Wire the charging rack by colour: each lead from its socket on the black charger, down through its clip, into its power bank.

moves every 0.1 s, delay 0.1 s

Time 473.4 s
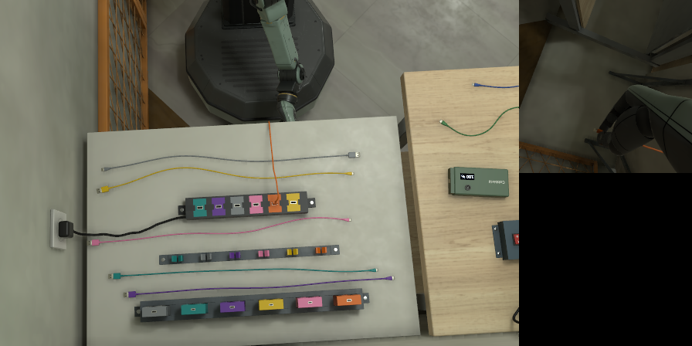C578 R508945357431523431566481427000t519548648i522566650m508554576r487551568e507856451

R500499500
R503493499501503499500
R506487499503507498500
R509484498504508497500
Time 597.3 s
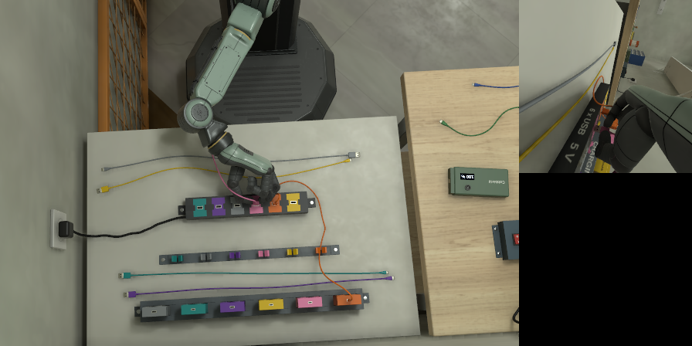C578 R499844300508544410600496506001t523542629i524570631m508554576r487551568e500816425

hold
R500502500
hold
Rt500505498
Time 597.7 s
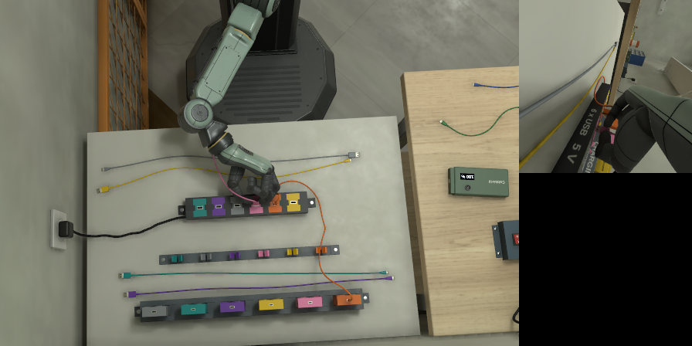C578 R499845300508544410600496506001t523542629i524570631m508554576r487551568e500816425

Rt500506498i501494497
Rt500507497i501493496
R500501500500500499500t501508497i502492496
R500501500500500497500t501509496i502491495r500501499
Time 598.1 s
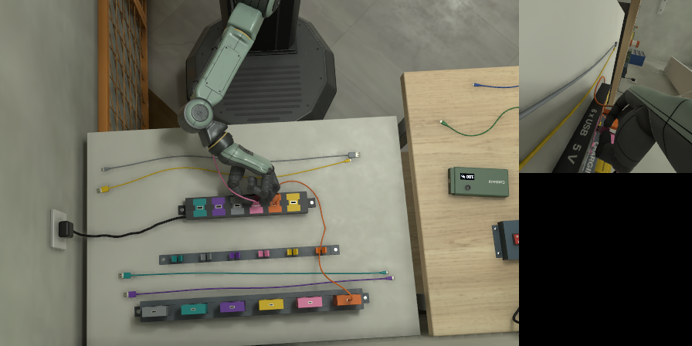C578 R499845300508544410600494506001t522542629i524570631m508554576r487551568e500816425

R499501500500500496500t501510496
R499501500500500496500
R499501499
R501501499500499504500
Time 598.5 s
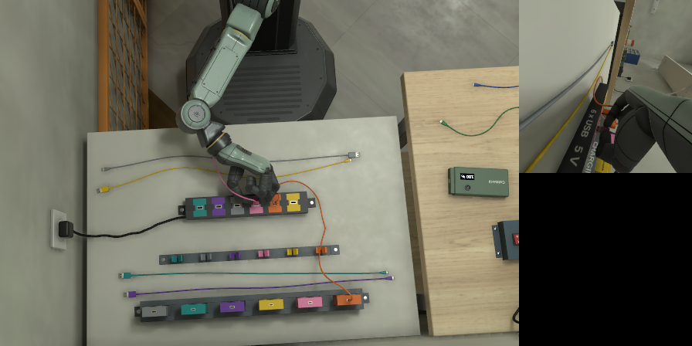C578 R498845300510543410599490506001t522542629i525570631m508554576r487552567e500816424

R502501500500499510500
R502501500500500509500
R501501500500500505500t501509496m500500499
R500502500500500499500
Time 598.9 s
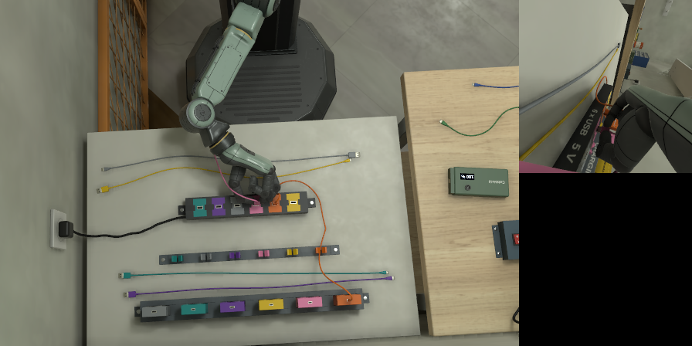C578 R499845300506544411600501507001t522542629i524570631m508554576r487552567e500817425

R499501500500500494500i502490495
R499501499500500495500
hold
hold
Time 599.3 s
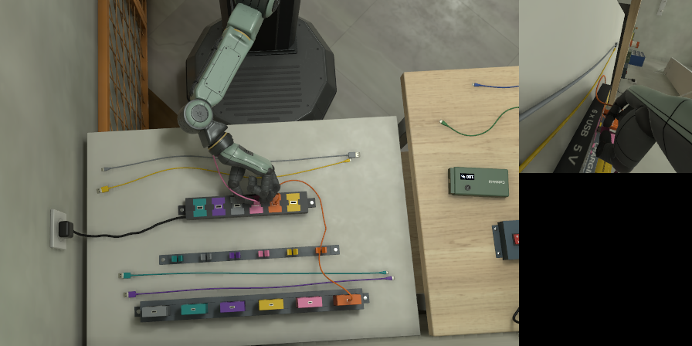C578 R499846300508544411600495507001t522542629i525570631m508554575r487552567e500816425

hold
hold
hold
hold
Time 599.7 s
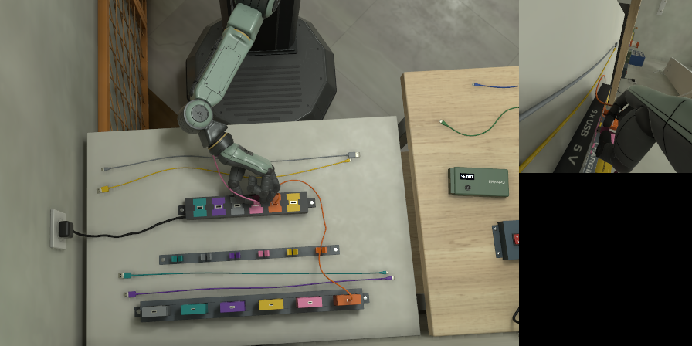C578 R499846300508544411600495507001t522542629i525570631m508554575r487552567e500816425

hold
hold
R498501500500500497500
R497501500500500495500
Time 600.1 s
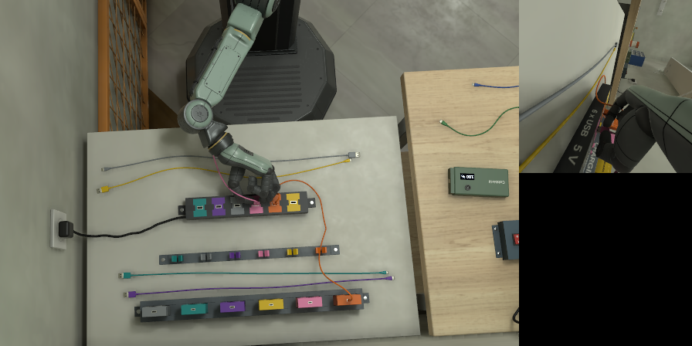C578 R499846300509544411599492507001t522543629i525570632m508554575r487552567e500816424

R498502500500500496500
R499502499500500498500
R500501499500500504500
R502501500500500510500
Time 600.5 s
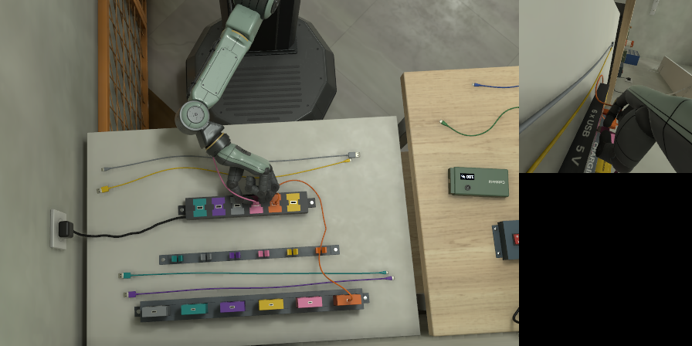C578 R499846300509544411600495507001t522542629i525570632m508554575r487552567e500816424

R502501500499500509500i501491495
R501501500499500505500t501507497i500492496
R500501500500500499500t502508496i501491495
R499501499501500494500i501492496
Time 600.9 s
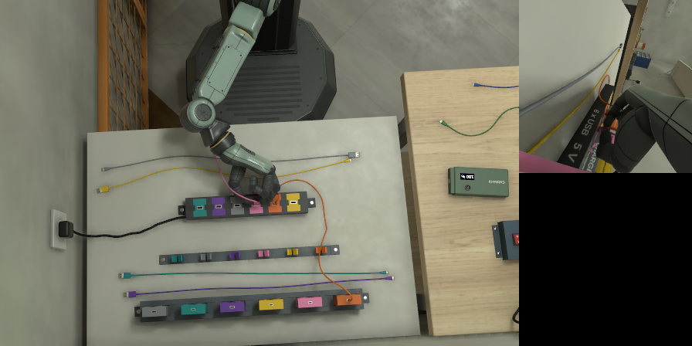C578 R499846300506544410600500507001t521542629i524570631m508554575r487552567e500817425

R499500499501500495500t502505498i501495497
R499500500500500498500i501494497
Rt501507497i501493496
Rt501505498i501495498
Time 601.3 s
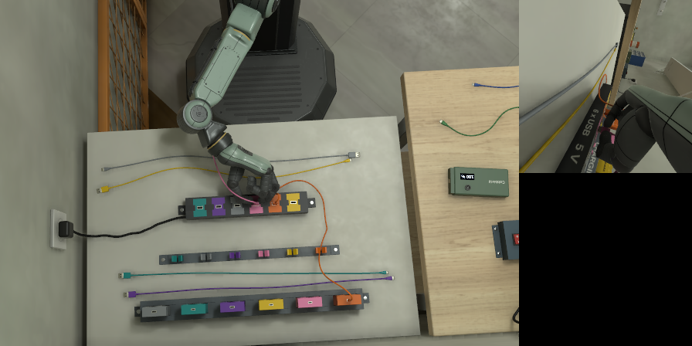C578 R498846300508544411600495507001t521542629i524570631m508554575r487552567e500816425

Rt501506497i501494497m500499501r500499501
R500501500500500497500t502509496i502491496
R500501500500500495500t502510495i502490495m500500501
R499501500500500496500t502511495i502489494
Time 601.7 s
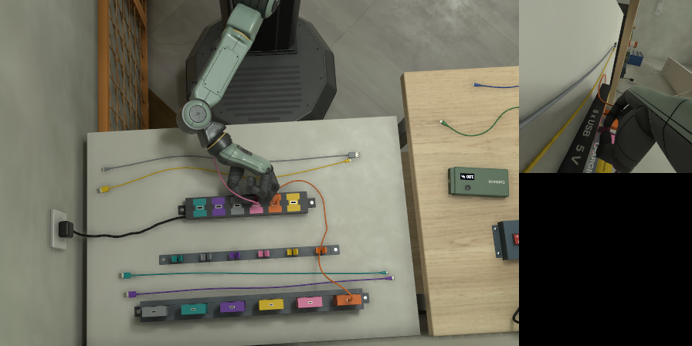C578 R498846300510543411599491507001t521542629i525570632m508554576r487551568e500816424

Rt502513494i502487493
R501502500500500504500t503514493i503486492r500501499
R502502500500500510500t503516491i503484490m500500499
R502502500500500509500t503518490i503482489
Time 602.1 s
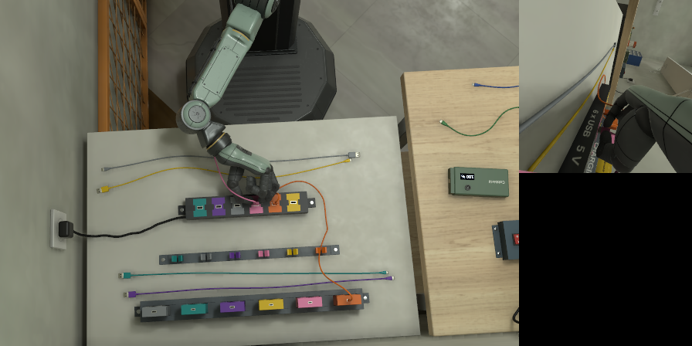C578 R499846301508544410600497507000t521543629i526570632m508554576r487552567e500816425

R501502499500500505500t504519489i503480488
R500501499500500499500t504518490i503482489
R498501499500500494500t504520489i503480488
hold
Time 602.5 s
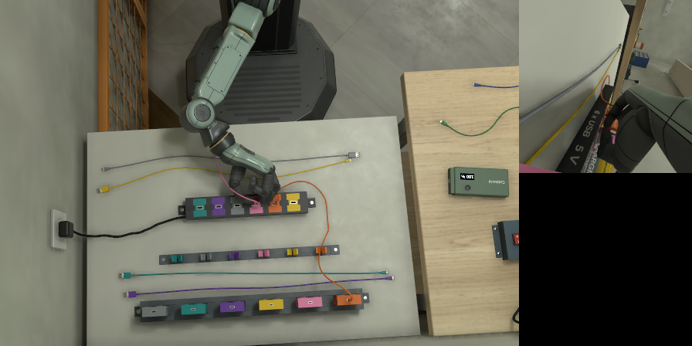C578 R499846301508544410600497507000t521543629i526570632m508554575r487552567e500816425

hold
hold
hold
Rt504519489m500500501
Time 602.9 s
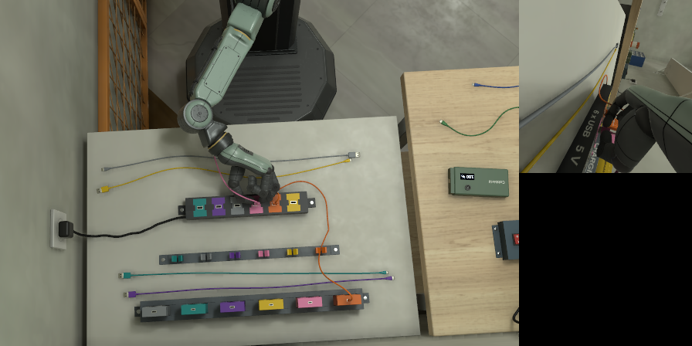C578 R499846301508544410600496507000t521543629i526570632m508554575r487552567e500816425

R500501500t503511493i501487491m500499504r500498504
Rt502500498i499499496m500498509r500496508
Rt501493500i498506498m500499508r500498507
Rt502493500i499507499m500500507r500498508
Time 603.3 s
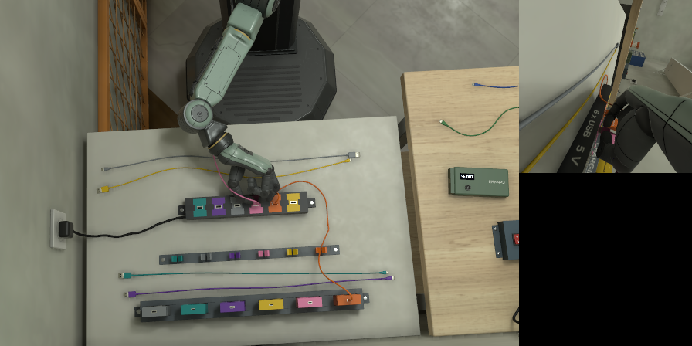C578 R499847300508544411600496507001t522542628i525571629m508552583r487549574e500816425

Rt501493501i498507501m500500506r500500506
Rt500497500i499502501
hold
Rt500501500
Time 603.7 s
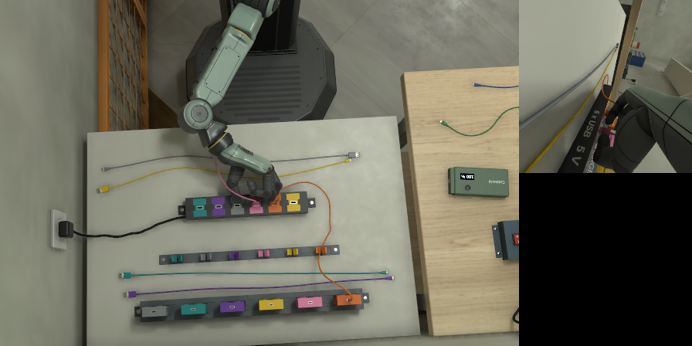C578 R499847301508544410600496507010t522535629i523577631m508552589r487549580e500816425

R500499500
hold
hold
R500499499502500499500
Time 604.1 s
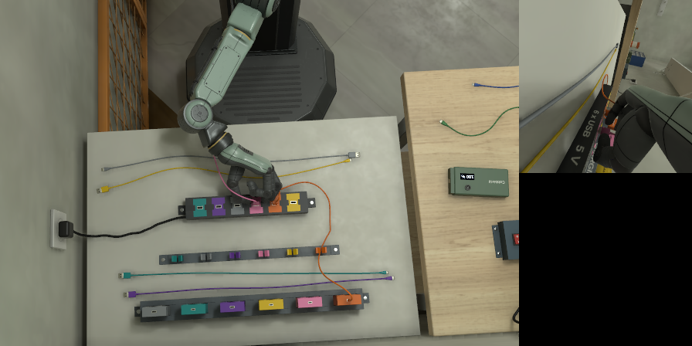C578 R499846301508544410600496507009t522536629i523577631m508552589r487549580e500816425

R500498498505501500500
R500497497510500501500
R500495496516500501500
R500493495520499500500
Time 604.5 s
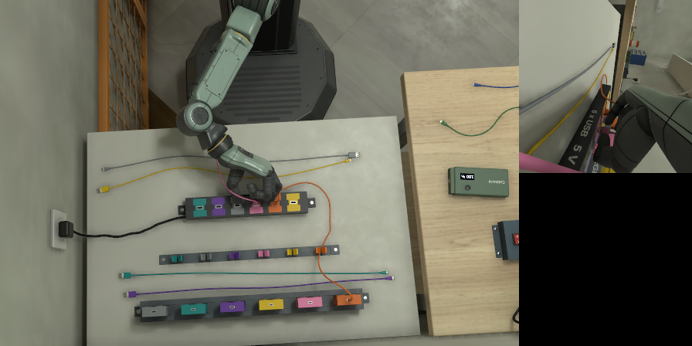C578 R499845300508557418600495506009t522536629i523577631m508552589r487549580e498816420

R500494496523499500500
R500494496525499499500
R500494496525498499500
R500495496524498499500
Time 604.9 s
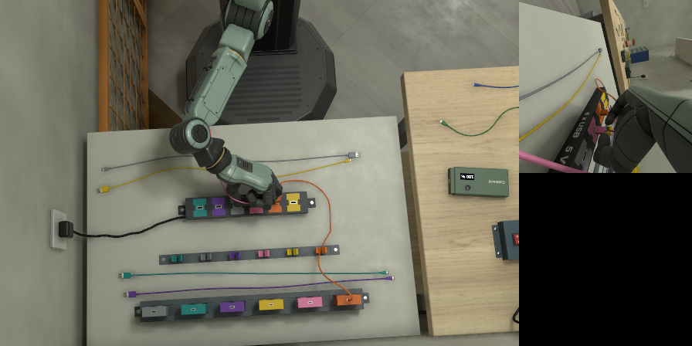C578 R499844299510582444600492506009t523536629i523577631m508552589r487549580e493812404

R500497497519498499500m500501501
R500497498512499499500
R500498500506500500500
Rm499500501
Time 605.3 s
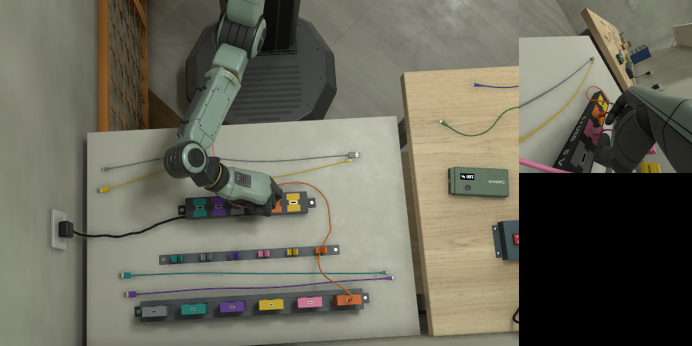C578 R499843299511592462599490505009t523537629i523577631m508553590r487549580e490809394

hold
hold
hold
hold
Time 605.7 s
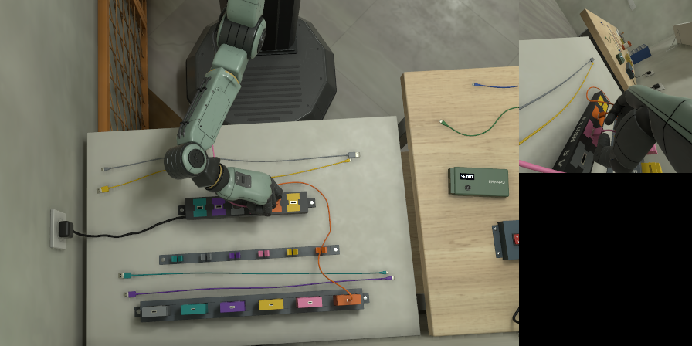C578 R499843299511592462599490505009t523537629i523577631m507553590r487549580e490809394

hold
Rm500500499
hold
hold
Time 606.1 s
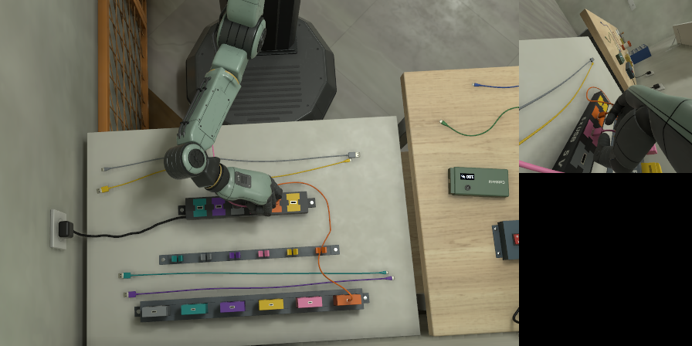C578 R499843300511592462599490505009t523537629i523577631m507553589r487549580e490809394

Rm501500500
hold
hold
R500500498t500501500i501498500
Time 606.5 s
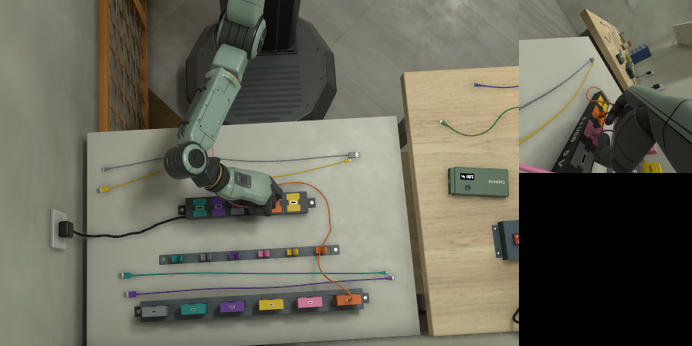C578 R499843299511592462599490505009t523536629i523577631m508553589r487549580e490809394

R500501496t500504500i501495500
hold
Ri500495500
Ri500495500
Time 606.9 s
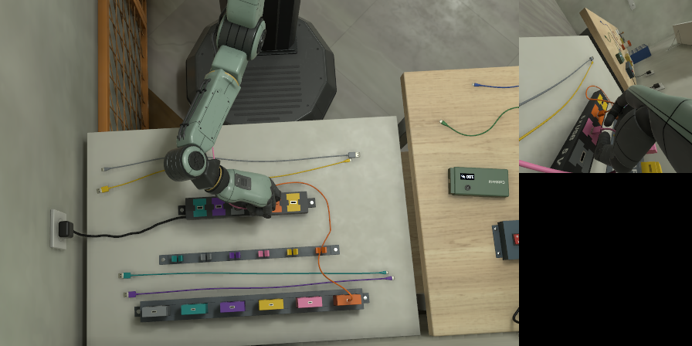C578 R499843298511592462599490505002t523540629i524571631m508553589r487549580e490808394

Ri500495500
Rt500503500i501495500
Rt500504500i501495500
Rt500504500i501495500
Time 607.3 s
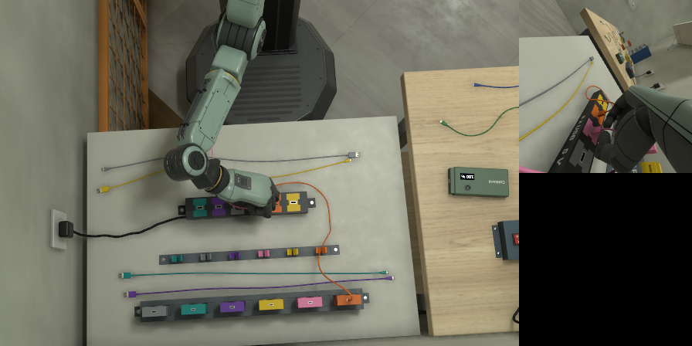C578 R499843298511592462599490505000t523543629i525565631m508553589r487549580e490808394

Rt500504500i501495499
Rt499504500i500495499
Rt499505499
R500501500t500501499i500498499
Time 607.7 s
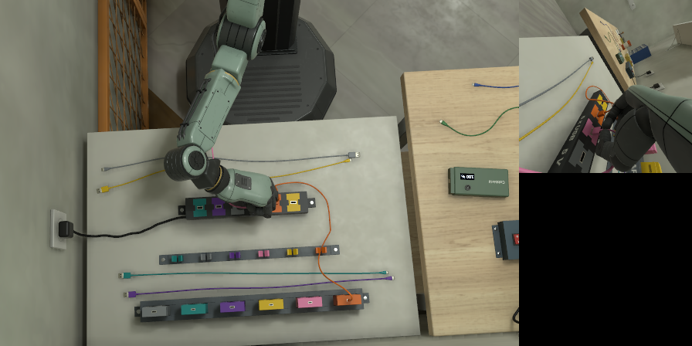C578 R499843299511592462599490505000t522545630i525563632m508553589r487549580e490808394

R500502500t500504497i501495497m499500498r500500498
R501504500500499499500m500500497r500500497
R501505501m500500497r500500497
R499506501500500498500m500500497r500500498
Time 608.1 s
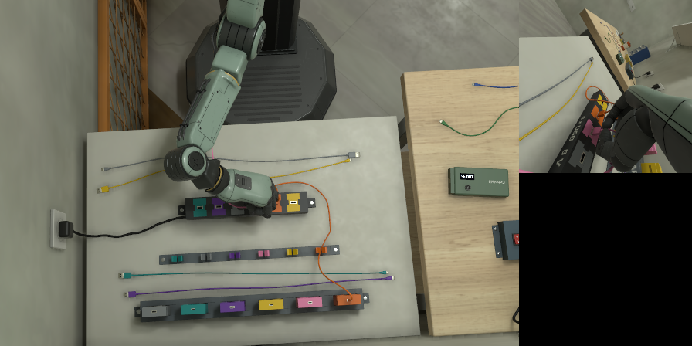C578 R499844299513591461599488506000t523545628i525563630m508553587r487549577e490808394

R499507501500500496500
R499509501501500496500r500500499
R499510500501500496500t500504499
R499510500501500496500
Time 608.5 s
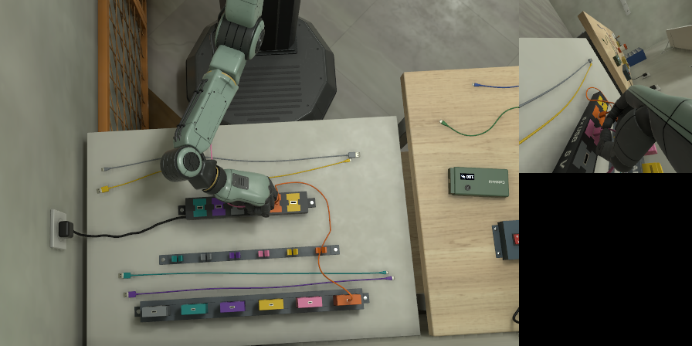C578 R499845299519590462598482506000t523545628i525563630m508553585r487549576e489808393

R499510501500500496500
hold
R500510500501500499500
hold
